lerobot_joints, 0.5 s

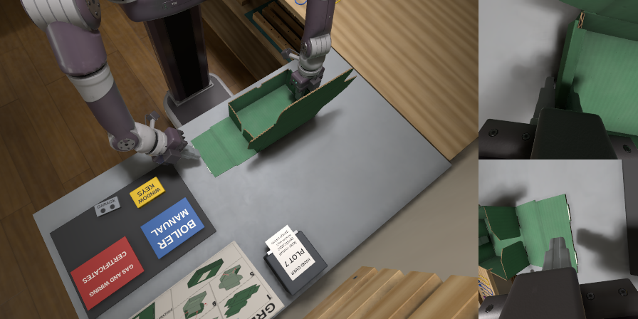R joints 30 68 -2 98 70 42 -88, 485 -269 884, 30 56 -77, -2 -80 -59, 0. L joints -7 68 -6 100 -12 14 17, 497 149 849, 8 4 -100, -1 -100 -4, 14. Torso joints 793. Base. Camera 777 -339 1607, -26 22 -94, 58 81 3
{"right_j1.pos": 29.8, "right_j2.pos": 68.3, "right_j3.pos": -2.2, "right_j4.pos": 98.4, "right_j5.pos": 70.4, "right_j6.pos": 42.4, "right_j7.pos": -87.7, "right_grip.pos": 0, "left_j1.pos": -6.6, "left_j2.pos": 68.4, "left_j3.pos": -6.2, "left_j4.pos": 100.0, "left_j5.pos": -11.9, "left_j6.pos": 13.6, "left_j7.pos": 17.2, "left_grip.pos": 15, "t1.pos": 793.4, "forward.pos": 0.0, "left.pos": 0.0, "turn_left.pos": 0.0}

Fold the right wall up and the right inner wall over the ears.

{"right_j1.pos": 30.2, "right_j2.pos": 74.4, "right_j3.pos": -2.6, "right_j4.pos": 91.5, "right_j5.pos": 68.4, "right_j6.pos": 43.0, "right_j7.pos": -86.4, "right_grip.pos": 0, "left_j1.pos": -2.0, "left_j2.pos": 69.3, "left_j3.pos": -6.0, "left_j4.pos": 99.2, "left_j5.pos": 20.8, "left_j6.pos": 14.6, "left_j7.pos": -18.1, "left_grip.pos": 8, "t1.pos": 792.9, "forward.pos": 0.1, "left.pos": -0.1, "turn_left.pos": 0.0}
